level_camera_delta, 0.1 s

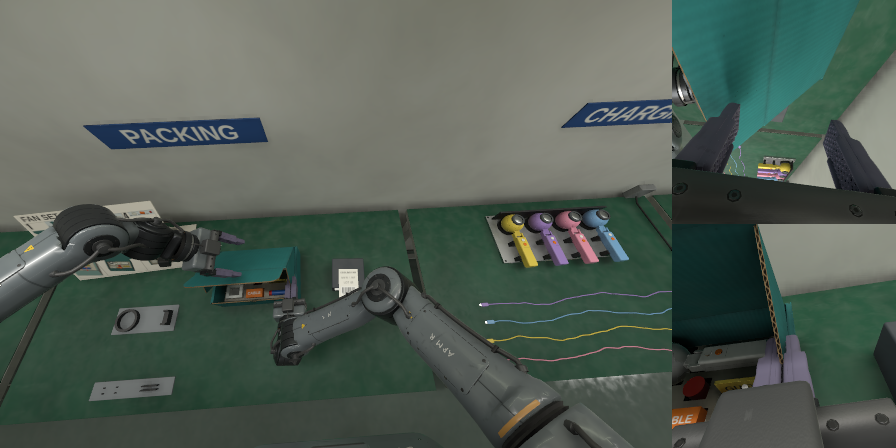R -149 763 155, -9 27 96, 100 -2 10, 6. L -273 592 184, 50 86 8, -6 -6 100, 80. Base. Camera 897, 0 90 44, 100 0 0

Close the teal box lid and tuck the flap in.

R501501499500500500498 L501509489500500500500 B500500500
